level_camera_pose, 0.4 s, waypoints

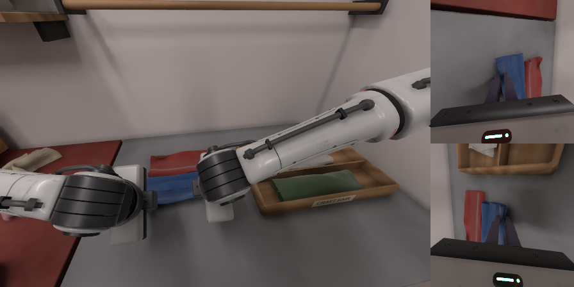R -13 390 298, -9 84 54, 13 55 -82, 15. L -169 391 261, -9 83 54, -13 -55 82, 11. Base. Camera 410, 0 60 80, 100 0 0
R497597325491584554513555418015 L458598315491583554487445582011 B500500500

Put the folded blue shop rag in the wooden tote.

R497598325491584554514555417008 L458598315491583554487445582006
